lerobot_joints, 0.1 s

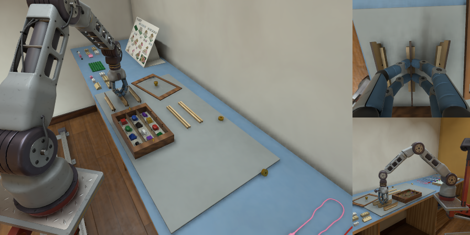R joints -3 45 90 0 46 51, 922 37 812, -1 0 -100, 68 -73 -1, 0, tips 18 -8 147, 18 7 147, -18 7 147, -18 -8 147. Torso joints 345. Base. Camera 53 -458 1402, 76 15 -63, 19 -98 0
{"j1.pos": -3.5, "j2.pos": 44.6, "j3.pos": 90.1, "j4.pos": -0.1, "j5.pos": 46.0, "j6.pos": 50.6, "grip.pos": 0, "thumb_x.pos": 18.4, "thumb_y.pos": -7.7, "thumb_z.pos": 146.5, "index_x.pos": 18.4, "index_y.pos": 7.2, "index_z.pos": 146.6, "middle_x.pos": -18.4, "middle_y.pos": 7.2, "middle_z.pos": 146.7, "ring_x.pos": -18.4, "ring_y.pos": -7.6, "ring_z.pos": 146.6, "t1.pos": 344.8, "forward.pos": 0.0, "left.pos": 0.0, "turn_left.pos": 0.0}

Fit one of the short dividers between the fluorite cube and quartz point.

{"j1.pos": -3.1, "j2.pos": 42.1, "j3.pos": 90.5, "j4.pos": -0.1, "j5.pos": 48.0, "j6.pos": 51.7, "grip.pos": 0, "thumb_x.pos": 18.4, "thumb_y.pos": 20.3, "thumb_z.pos": 128.5, "index_x.pos": 18.4, "index_y.pos": -29.8, "index_z.pos": 119.6, "middle_x.pos": -18.4, "middle_y.pos": -31.8, "middle_z.pos": 118.7, "ring_x.pos": -18.4, "ring_y.pos": 31.4, "ring_z.pos": 118.6, "t1.pos": 344.9, "forward.pos": -0.2, "left.pos": 0.1, "turn_left.pos": 0.0}
